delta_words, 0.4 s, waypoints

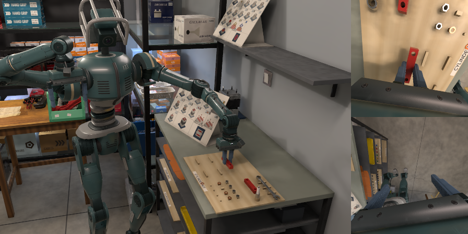R -397 423 1126, 0 100 0, -82 0 -58, 110. L 257 787 1304, 0 100 -1, -96 0 -27, 18. Base. Camera 842, 0 40 92, 100 -1 0

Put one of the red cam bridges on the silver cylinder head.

R right 1 down 1 near 3 tipaway 0 L down 1 near 2 tipaway 0 close 5 B487504500
